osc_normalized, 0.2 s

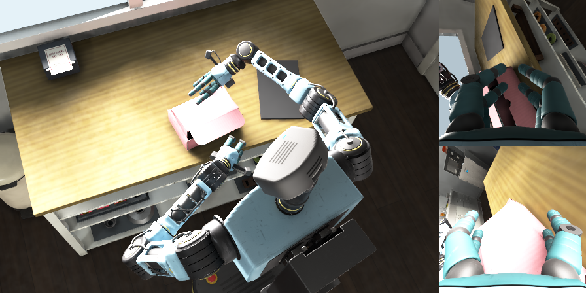R 604 -91 120, 6 85 -52, 54 -47 -70, 110, tips 19 -63 131, 19 63 131, -19 62 131, -19 -63 131. L 375 -102 85, 40 -72 -57, -33 47 -82, 18, tips 18 16 131, 19 -18 131, -19 -17 131, -19 18 131. Base. Camera -146 391 1600, 33 -27 -91, -54 -84 5

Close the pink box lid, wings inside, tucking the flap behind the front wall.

[-0.001, -0.005, -0.005, 0.000, 0.000, 0.000, -0.96, 0.000, 0.000, 0.000, 0.000, 0.000, 0.000, 0.000, 0.000, 0.000, 0.000, 0.000, 0.000, 0.012, -0.015, 0.052, 0.000, 0.000, 0.000, 0.86, 0.000, -0.028, 0.000, 0.000, 0.027, 0.000, 0.000, 0.031, 0.000, 0.000, -0.027, 0.000, 0.000, 0.000, 0.000]
